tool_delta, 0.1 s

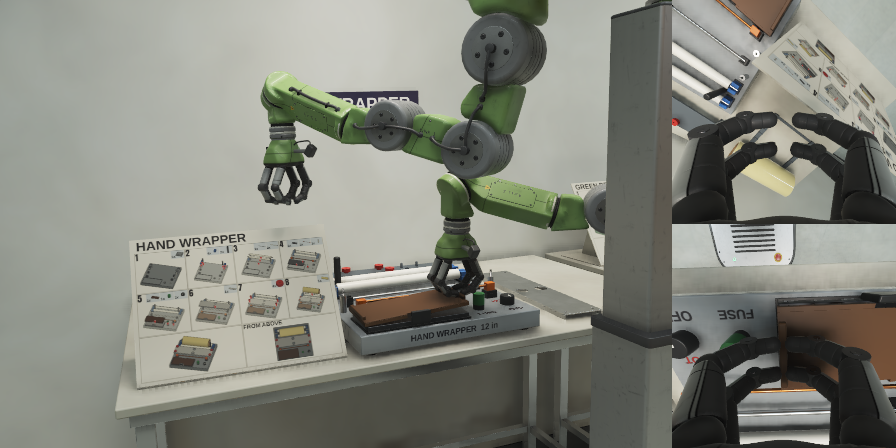R 258 372 1240, -3 100 4, -95 -1 -30, 3, tips 18 -10 129, 18 9 130, -18 9 130, -18 -11 130. L -120 151 1270, 0 100 0, -61 0 -80, 14, tips 18 15 131, 18 -15 131, -18 -15 130, -18 15 131. Base. Camera 462, -1 15 99, 100 4 0

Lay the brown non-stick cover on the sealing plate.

R500500503506498500497t500515490i499475480m500475480r499524482 L500500500t500500500i500500500m500500500r500500500 B500500500
